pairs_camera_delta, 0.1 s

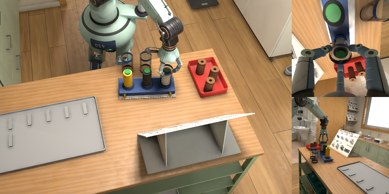R 96 -126 1453, -1 57 82, 57 -67 47, 50, tips 0 -33 146, 29 16 146, -29 17 147. Base. Camera 1276, 1 -56 -83

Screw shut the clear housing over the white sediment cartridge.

position x=-1 y=-1 z=-1 rotation rx=-0.4 ry=+16.6 rz=+24.4 grip=-15 thumb thumb_x=+0 thumb_y=+26 thumb_z=-11 index index_x=-31 index_y=-18 index_z=-17 middle middle_x=+31 middle_y=-19 middle_z=-18 | base forward=+0 left=+0 turn_left=+0.0
